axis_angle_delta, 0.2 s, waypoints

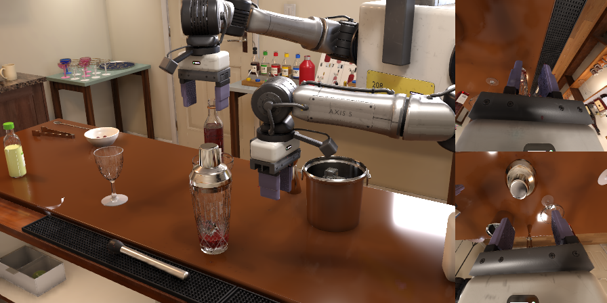R 620 -70 332, 0 0 -100, 45 -89 0, 68. L 600 138 202, 0 0 -100, 94 34 0, 32. Base. Camera 1174 849 629, -51 -78 -36, -83 56 -4

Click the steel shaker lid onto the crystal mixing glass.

right position: -0.1 -0.3 0.3; rotation: 0.97 -0.23 -0.05 0.3
left position: 0.0 0.0 0.0
base: 0.0 0.0 0.0
